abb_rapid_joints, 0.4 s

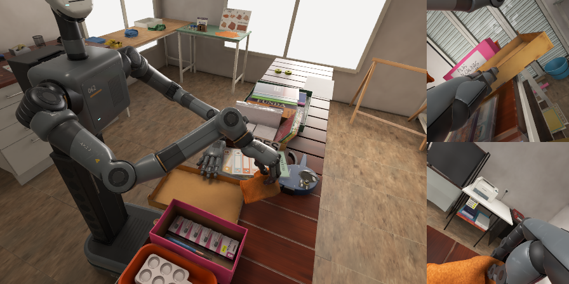R joints 52 20 -35 80 2 -82 59, 743 -107 1129, 26 -7 -96, 92 -29 27, 1, tips 19 39 122, 24 58 127, 6 54 128, -13 48 121. L joints 22 40 -32 100 93 -60 -61, 510 62 919, 3 -34 -94, -4 94 -35, 28, tips 58 -103 74, 33 -142 97, 6 -153 101, -22 -145 97. Torso joints 754. Base. Camera 685 -645 1662, -18 76 -63, 96 27 4
T_ROB_R: MoveAbsJ [52.4,19.7,-35.2,79.8,2.0,-82.0,59.1], vmax, fine, tool0;
T_ROB_R: g_MoveTo 0.7;
T_ROB_R: Set_thumb [19.4,39.2,121.7];
T_ROB_R: Set_index [24.5,58.5,127.0];
T_ROB_R: Set_middle [5.6,54.4,127.9];
T_ROB_R: Set_ring [-12.6,47.5,120.7];
T_ROB_L: MoveAbsJ [22.3,40.1,-32.1,99.9,92.9,-60.2,-60.8], vmax, fine, tool0;
T_ROB_L: g_MoveTo 27.7;
T_ROB_L: Set_thumb [58.3,-103.3,73.8];
T_ROB_L: Set_index [33.3,-142.3,96.7];
T_ROB_L: Set_middle [5.6,-152.7,101.1];
T_ROB_L: Set_ring [-21.9,-144.5,96.7];
Set_torso [753.9];
Set_base [0.0,0.0,0.0];

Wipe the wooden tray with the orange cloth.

T_ROB_R: MoveAbsJ [52.8,19.4,-35.4,78.8,2.0,-81.5,59.2], vmax, fine, tool0;
T_ROB_R: g_MoveTo 0.0;
T_ROB_R: Set_thumb [21.2,66.4,108.1];
T_ROB_R: Set_index [21.7,27.9,113.8];
T_ROB_R: Set_middle [5.6,37.9,118.7];
T_ROB_R: Set_ring [-12.2,48.1,120.5];
T_ROB_L: MoveAbsJ [22.8,40.2,-33.1,98.9,91.5,-60.4,-59.7], vmax, fine, tool0;
T_ROB_L: g_MoveTo 12.7;
T_ROB_L: Set_thumb [58.7,-103.1,73.9];
T_ROB_L: Set_index [31.5,-134.1,105.0];
T_ROB_L: Set_middle [5.6,-152.8,100.8];
T_ROB_L: Set_ring [-20.9,-138.5,102.7];
